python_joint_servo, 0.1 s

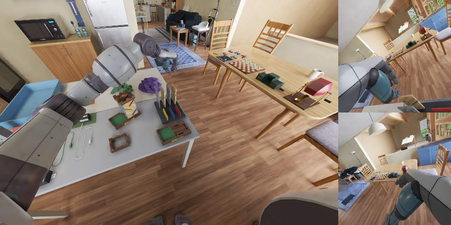R joints -14 55 86 138 71 -99 90, 338 -593 608, 73 31 -61, 36 -93 -5, 119, tips 21 -14 152, 30 130 154, 6 130 155. L joints 78 24 -58 86 64 -58 -2, 818 -74 363, 20 -16 -97, -57 78 -25, 14, tips 22 -40 152, 30 -73 154, 6 -75 154. Torso joints 554. Base. Head -4 48. Camera 126 -6 732, 66 -5 -75, -8 -100 0
right.servo_j([-0.248, 0.968, 1.494, 2.406, 1.237, -1.732, 1.567])
right.gripper.move(0.119)
right.move_thumb(0.021, -0.014, 0.152)
right.move_index(0.030, 0.130, 0.154)
right.move_middle(0.006, 0.130, 0.155)
left.servo_j([1.365, 0.414, -1.013, 1.498, 1.125, -1.018, -0.033])
left.gripper.move(0.014)
left.move_thumb(0.022, -0.040, 0.152)
left.move_index(0.030, -0.073, 0.154)
left.move_middle(0.006, -0.075, 0.154)
torso.move(0.554)
base.move(0.000, 0.000, 0.000)
head.move(-0.076, 0.843)

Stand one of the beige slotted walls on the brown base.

right.servo_j([-0.247, 0.967, 1.494, 2.406, 1.238, -1.732, 1.567])
left.servo_j([1.379, 0.370, -1.061, 1.408, 1.119, -0.983, -0.218])
left.gripper.move(0.006)
left.move_thumb(0.022, -0.044, 0.151)
left.move_index(0.030, -0.072, 0.153)
